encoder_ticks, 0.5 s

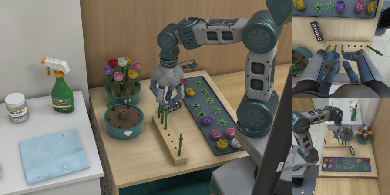R joints -7 -40 1 115 1 63 -91, 442 249 172, 1 0 -100, -73 68 0, 19, tips 0 -19 157, 19 0 157, 0 19 157, -18 0 157. Torso joints 534. Base. Camera -561 643 1059, 74 -24 -63, -29 -96 2
1967,1598,2060,3359,2054,2768,1015,19,0,-19,157,19,0,157,0,19,157,-18,0,157,534,0,0,2048

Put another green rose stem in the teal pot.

1971,1592,2057,3383,2050,2751,1020,20,0,-20,157,19,0,157,0,20,157,-19,0,157,534,0,0,2048
